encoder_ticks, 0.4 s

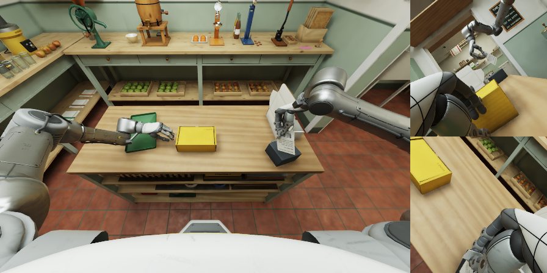R joints 36 74 -34 131 74 -86 42, 504 -327 1023, -38 -9 -92, 88 27 -39, 0, tips 18 44 133, 24 55 135, 6 53 134, -12 54 131. L joints 62 52 -116 67 26 66 34, 598 204 851, -1 -63 -77, 0 77 -63, 23, tips 15 -31 134, 25 -70 136, 7 -70 136, -11 -43 71. Torso joints 783. Base. Head 0 52. Camera 131 -1 1474, 61 0 -79, 0 -100 0
2459,2887,1662,3533,2890,1068,2531,0,18,44,133,24,55,135,6,53,134,-12,54,131,2750,2641,728,2812,2341,2799,2434,23,15,-31,134,25,-70,136,7,-70,136,-11,-43,71,783,0,0,2048,2049,2641

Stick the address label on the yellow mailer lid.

2493,2754,1619,3558,2750,1056,2757,0,16,58,129,23,48,132,6,48,132,-12,52,130,2917,2699,622,2955,2255,2615,2554,29,14,-28,134,25,-73,136,7,-73,136,-11,-43,71,782,0,0,2048,2048,2639
